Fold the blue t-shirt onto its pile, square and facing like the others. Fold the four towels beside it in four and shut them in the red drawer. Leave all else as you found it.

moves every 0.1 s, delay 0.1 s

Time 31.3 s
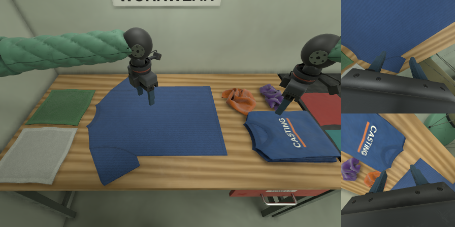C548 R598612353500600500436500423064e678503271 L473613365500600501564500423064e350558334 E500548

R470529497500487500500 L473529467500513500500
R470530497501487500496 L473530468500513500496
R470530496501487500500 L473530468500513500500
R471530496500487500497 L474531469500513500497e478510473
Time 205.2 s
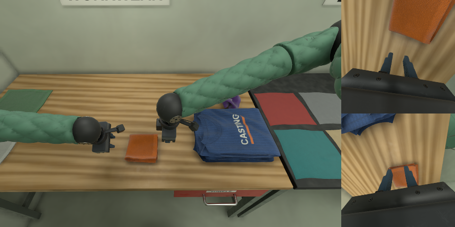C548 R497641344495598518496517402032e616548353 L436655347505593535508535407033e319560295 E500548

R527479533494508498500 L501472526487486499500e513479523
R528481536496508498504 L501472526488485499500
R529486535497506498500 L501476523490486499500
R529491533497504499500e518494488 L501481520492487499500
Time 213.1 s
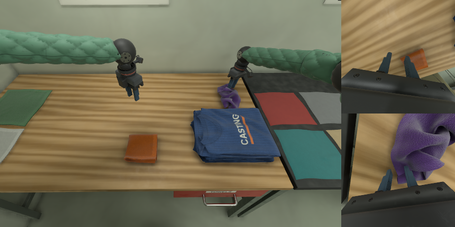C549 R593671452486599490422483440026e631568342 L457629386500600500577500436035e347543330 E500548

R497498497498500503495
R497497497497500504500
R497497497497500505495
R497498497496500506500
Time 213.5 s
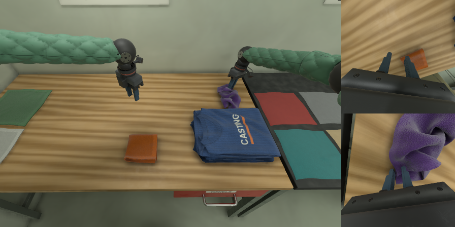C549 R592671451481597486423477441014e631570342 L457629386500600500577500436035e347543330 E500548

R497499496496500506496
R497499497497500504500
R498498497499500501497e484507509
R498498497e485504509
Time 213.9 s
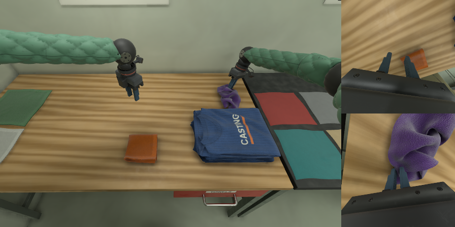C549 R591671450475595481425469442005e629573342 L457629386500600500577500436035e347543330 E500548

R498498497500500500500
hold
hold
R500498498500500500495
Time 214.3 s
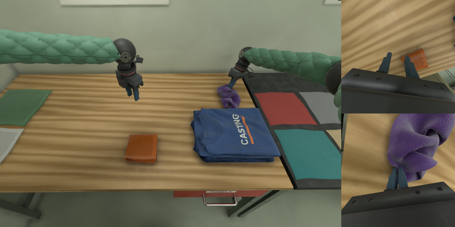C549 R590671450475595481425469442005e629571343 L457628386500600500577500436035e347542330 E500548

hold
hold
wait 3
R500490499504500495500
R500482499507500491500
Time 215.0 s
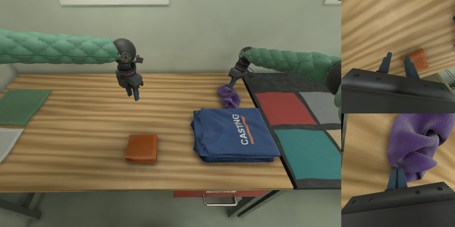C549 R591671449475595481425469442003e629571343 L457628386500600500577500436035e347543330 E500548

R500476499509500488500
R499478499509500488500
R499477499509500488500
R499479499508500489500e496482504
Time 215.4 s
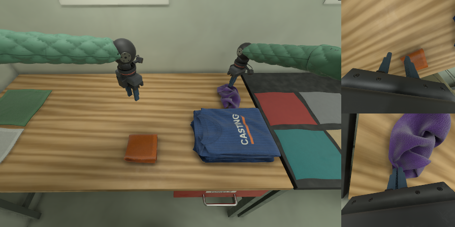C549 R591664449489599492421487440003e635562340 L457628386500600500577500436035e347542330 E500548

R500486499505500493500
hold
hold
hold
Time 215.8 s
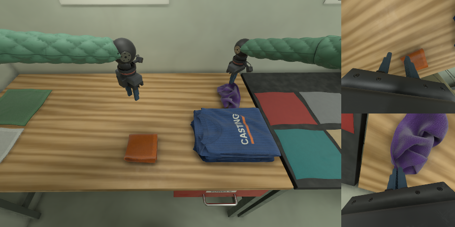C549 R591658450499600500421499439003e637555340 L457628386500600500577500436035e347542330 E500548

hold
R499487497501501500500 L486499499500499500500
R498475496 L471499499500497500500
R497462494500502499500e498486502 L455498498500495500500
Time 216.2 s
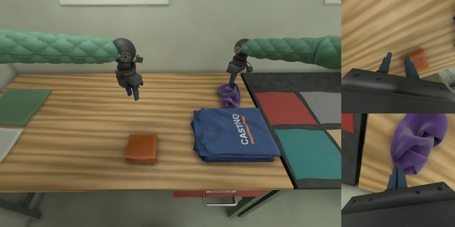C549 R590657449499600500420499440003e637554339 L455628386500600500577500436035e346542329 E500548

R494455492500503499500e497483503 L448498497500495499500
R492451493500504500500e498482501 L446499498500494499500
R492452492500504500500e498484501 L450499499500494500500
R492453493500505500500e497483501 L457499499500494501500
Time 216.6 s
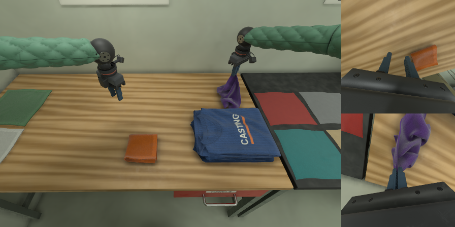C549 R589641447500600500418500443003e641545337 L436629386501600500582499442035e334544316 E500548

R491455494499505500500e494484503 L466499499500495501500
R490454494499505500500e493485504 L475499499500495500500
R489453494500505500500e493483503 L483499499500494500500
R488452493500506500500e493482502 L489498499500494500500
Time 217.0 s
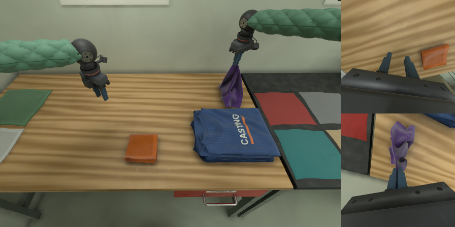C548 R585622445500600500414500448003e643537335 L421629386500600500586500449035e326544306 E500548

R486450493500506500500e490482505 L493498499501495501500
R484448494500507500500e488481506 L494498499501495501500
R481448494500508500500e486481507 L495499499500495500500
R478449494500508500500e484481508 L495499499500495500500
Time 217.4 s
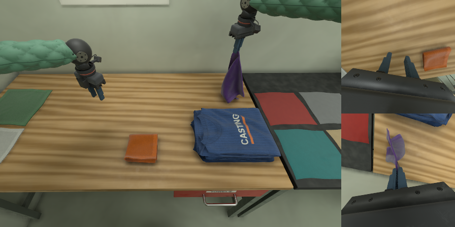C548 R579603443500600500410500456003e643527333 L417629386500600500590500455035e324544303 E500548

R477453494500508500500e482482509 L496499499500495500500
R475458494500508500500e481485510 L497498499500495500500
R474464494500508500500e480487511 L498498499500495500500
R473472493500508500500e479489512 L498498499500496500500
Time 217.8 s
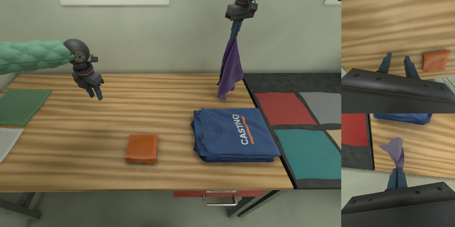C548 R570584441500600501406500466003e639518333 L415629386500600500593500462035e324545302 E500548

R471479493500507500500e479492512 L498498499500496500500
R470486492500507501500e478495514 L498499499500496500500
R467487492500507501500 L498498499500495500500
R464489491500507500500 L498498498500495500500
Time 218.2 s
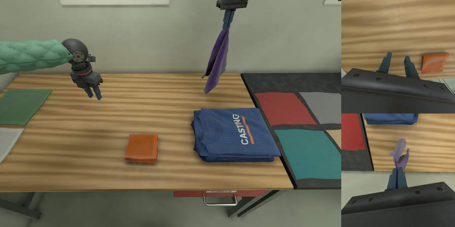C548 R558575439500600501403500476003e634512336 L414629386500600500595500468035e323545302 E500548

R462490490500507500500 L499498498500496500500
R458491490500506500500e470495517 L499498499500496501500
R455492490500506501500e467494517 L499498499500496501500
R453493490500506501500e465495518 L499498499500496500500
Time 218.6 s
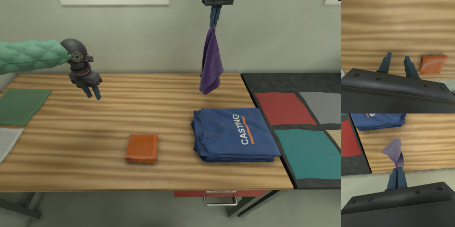C548 R541571435500600501401500486003e626509339 L413629386500600500597500474035e323545301 E500548

R451493489500507501500e463498519 L499499499500496500500
R448493489500506500500e460498519 L499498499501496500500
R448496489500506500500e459499518 L500499498501496500500
R458497491500505500500e464501516 L500498499500497500500
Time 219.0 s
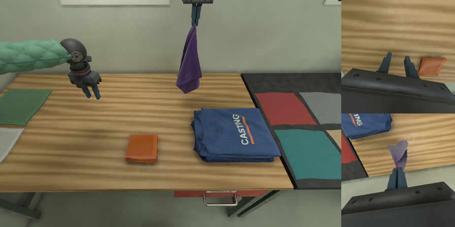C548 R521569432500600500400500495003e615505344 L412629386500600500598500480035e323545300 E500548

R471498493e473503512 L501498499500498500500
R487499495500502501500
R497499497
hold
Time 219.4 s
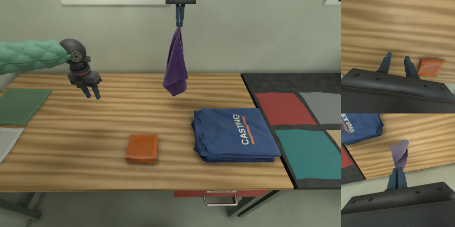C548 R508569429500600500400500499003e607503347 L413629386500600500598500483035e323545300 E500548

hold
hold
hold
hold
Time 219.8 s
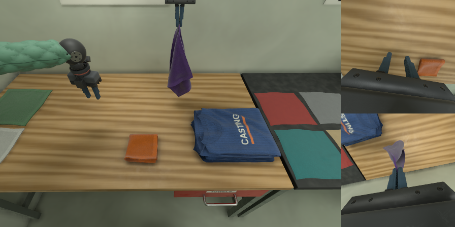C548 R507569429499600500400499500003e606503347 L412629386500600500598500483035e323545300 E500548

L501498499
hold
hold
hold
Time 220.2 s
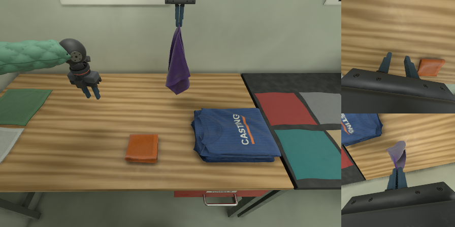C548 R507569429499600500400499500003e606503347 L413629386500600500598500483035e323545300 E500548

hold
hold
hold
hold
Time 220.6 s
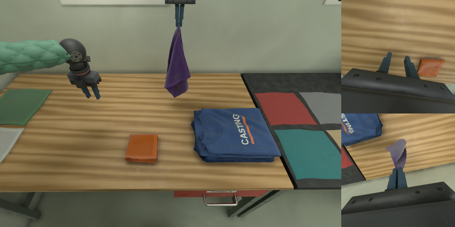C548 R507569429499600500400499500003e606503347 L413629386500600500598500483035e323545300 E500548

hold
hold
hold
hold
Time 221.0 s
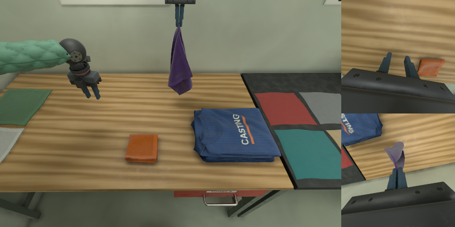C548 R507569429499600500400499500003e606503347 L413629386500600500598500483035e323545300 E500548

hold
hold
hold
hold
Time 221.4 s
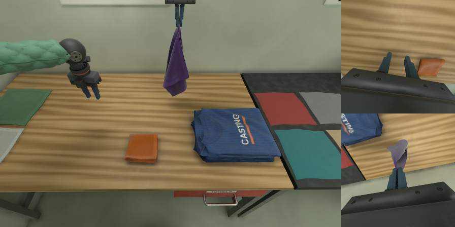C548 R507569429499600500400499500003e606503347 L413629386500600500598500483035e323545300 E500548

hold
hold
hold
hold
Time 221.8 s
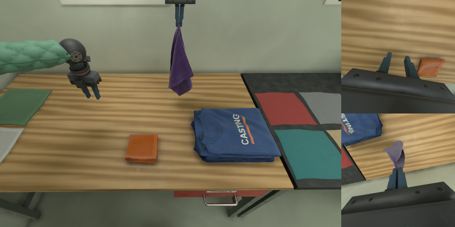C548 R507569429499600500400499500003e606503347 L413629386500600500598500483035e323545300 E500548

R500498500500503500500 L502497499503499500503
R497498501500507500500 L504496499506498500504
R494498502500511500500 L506495498509498500500
R492499502500515500500 L508494498512498500500
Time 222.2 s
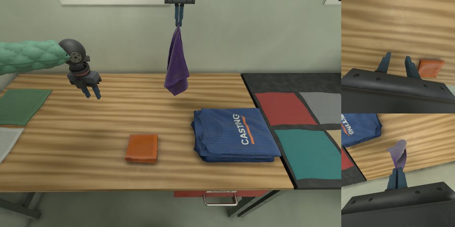C549 R507568430499600500400499504003e605503348 L413628386500600504599500484039e322545299 E500548

R492499503500516500500 L510493499513498500500
R492498504501516500500e479501508 L511493499513497500504
R491498505501516500500e478500507 L512493499513497500500
R490498504500516500500e477502508 L513493499513497499500
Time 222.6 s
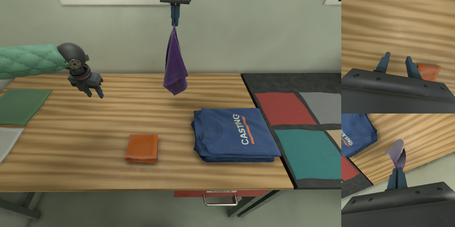C548 R503569432500600500403500525003e601502349 L416626386500598521599503487043e320546296 E500548

R490499504500515500500e478504508 L514493499513498499500
R490498504500515500500 L515492500514498499503
R489499504501516500500 L517492500514498499500
R489498504501516500500 L518491500514498499500e503503507
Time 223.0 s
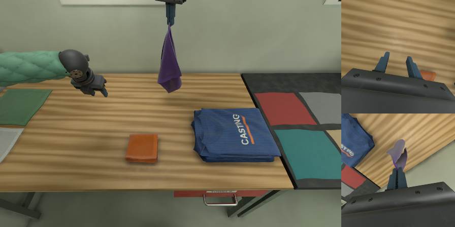C548 R498569434500600500411500546003e595501350 L422624386500592539600504492046e320547295 E500548

R488498504500515501500 L520491502513498499500e508502513
R487498505500516501500e474506508 L522490504514497498500
R487500505500516500500 L524491506514497498500
R485496505501516500500 L525488507514498498503
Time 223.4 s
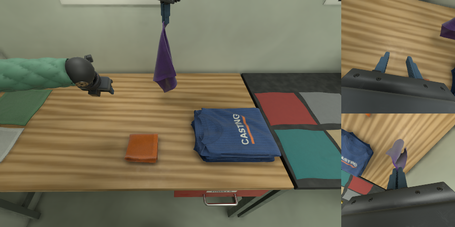C548 R493568436500600500424500565003e589500352 L429620387500583556600503496046e321547298 E500548

R486499504500516500500 L526491507514498499500
R486498505500515500500 L525491508514498499500
R486498505500515500500 L524492509513499499500
R486499504500516500500e472506506 L522494509512499499500
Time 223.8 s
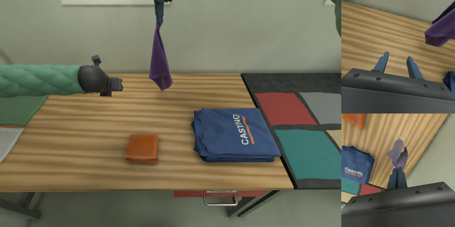C548 R487568439500600500440500580003e581500353 L439617391499570571600501500049e326551305 E500548

R487498503501516500500e472505506 L521494509512499499500
R487497503501516500500e473506505 L520495509511500500500
R487498502500516501500e473508506 L518496510510500500500
R487498503500516501500 L518497511510500500500
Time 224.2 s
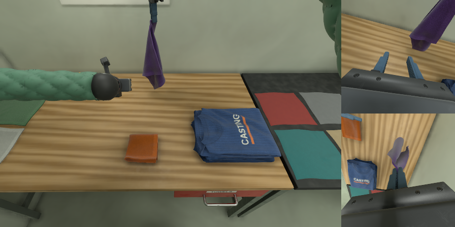C549 R480569441501600501459500591003e574498353 L447616395499558582600500501049e331555312 E500548

R488498503501515500500 L517497512510500500500
R487498503500516500500 L516497513510500501500e516508518
R487498502500516500500 L515497514509500501500
R488498502500515500500 L515497514508500500500
